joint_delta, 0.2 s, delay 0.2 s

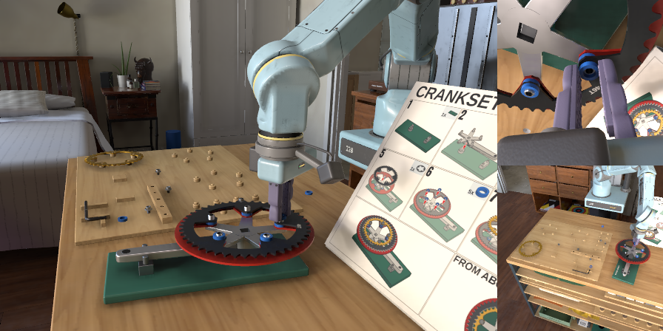R joints -50 59 -30 77 14 62 53, 576 345 913, 0 -2 -100, -84 -55 1, 15. Torso joints 580. Base. Camera 822 866 1156, -34 -89 -29, -93 35 1

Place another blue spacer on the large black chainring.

R501504502500503495501494 B500500500
